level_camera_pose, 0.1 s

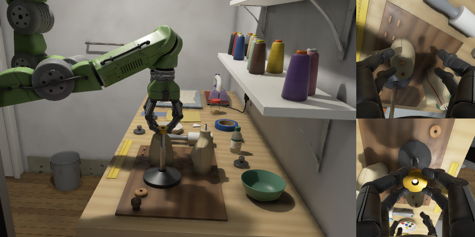R -35 319 827, -1 100 0, -99 -1 -12, 20, tips 20 -18 145, 18 18 145, -18 18 145, -18 -19 145. L -37 347 999, 13 99 5, 92 -14 37, 72, tips 19 44 146, 18 -44 147, -18 -43 146, -18 44 147. Base. Camera 1410, 1 33 94, 100 -4 0
R491580457499600500401499488020t500500500i500500500m500500500r500500500 L491587500513599505592486537072t500500500i500500500m500500500r500500500 B500500500

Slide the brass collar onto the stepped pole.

R491583457499600500401499488005t499528484i502459475m502459475r502542474
